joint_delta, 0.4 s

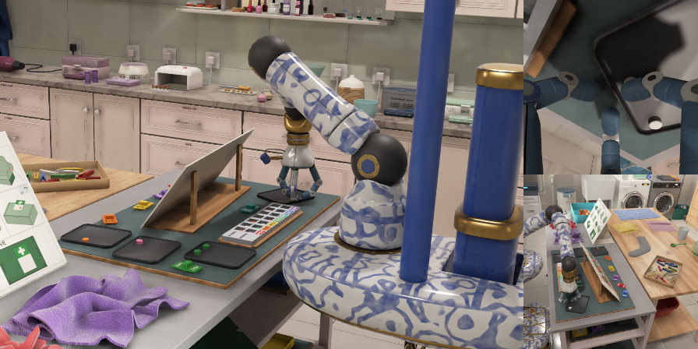R joints 8 55 -59 100 51 61 -7, 362 -349 23, -6 4 -100, 17 -98 -5, 23, tips 0 -20 132, 17 9 132, -16 10 132. Torso joints 485. Base. Camera -312 1440 608, 39 -88 -26, -91 -41 4

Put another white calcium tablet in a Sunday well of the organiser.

R501502503496501498500501t500500499i501501501m501500499
